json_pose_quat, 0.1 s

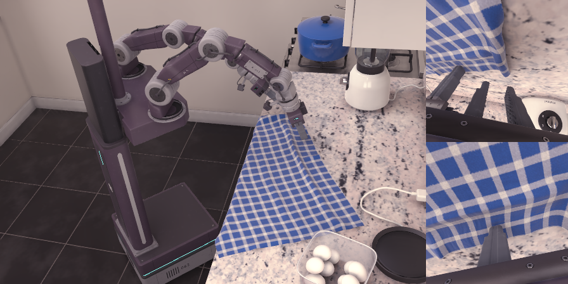R 440 -542 16, 28 -14 -95, 42 91 0, 0. L 468 -405 75, 44 -65 -62, 83 56 0, 30. Camera -449 -1647 1139, 33 71 -62, 87 -49 -10
{"right": {"position": [0.440, -0.542, 0.016], "rotation": [0.155, 0.213, 0.964, -0.036], "gripper": 0.000}, "left": {"position": [0.468, -0.405, 0.075], "rotation": [0.387, 0.419, 0.795, -0.204], "gripper": 0.030}}

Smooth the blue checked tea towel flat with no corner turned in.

{"right": {"position": [0.447, -0.553, 0.014], "rotation": [0.168, 0.225, 0.959, -0.039]}, "left": {"position": [0.469, -0.405, 0.075]}}
